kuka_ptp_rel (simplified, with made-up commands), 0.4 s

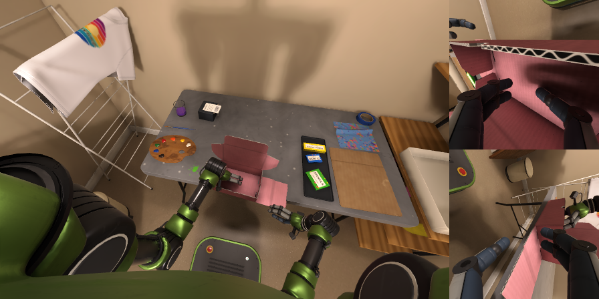R joints 28 -18 100 22 -88 -101, 347 -181 781, 27 85 -45, 18 42 89, 50, tips 0 -32 145, 12 35 146, -12 35 146. L joints -16 -4 97 -4 -80 -78, 469 31 794, 15 -64 -75, 22 76 -61, 38, tips 0 28 145, 12 -27 146, -12 -28 146. Torso joints 656. Base. Camera 96 14 1650, 55 12 -83, 21 -98 0

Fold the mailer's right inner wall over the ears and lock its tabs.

R: PTP_REL {A1 6.22, A2 5.82, A3 -17.52, A4 0.58, A5 12.22, A6 -4.47}
R: GRIP(55.4)
R: SET_thumb({thumb_x 0.0, thumb_y -16.9, thumb_z 3.4})
R: SET_index({index_x 0.0, index_y 10.0, index_z 1.7})
R: SET_middle({middle_x 0.0, middle_y 10.0, middle_z 1.7})
L: GRIP(72.1)
